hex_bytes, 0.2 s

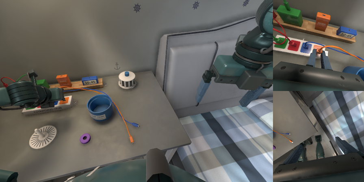R 237 253 228, 0 100 0, 99 0 -14, 110. L -358 411 383, -14 76 64, 98 -1 22, 17. Base. Camera 1249, 0 69 72, 100 0 0

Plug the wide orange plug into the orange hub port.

80080080080080080000081F7FD8A27EC7FA7EEFED800800800
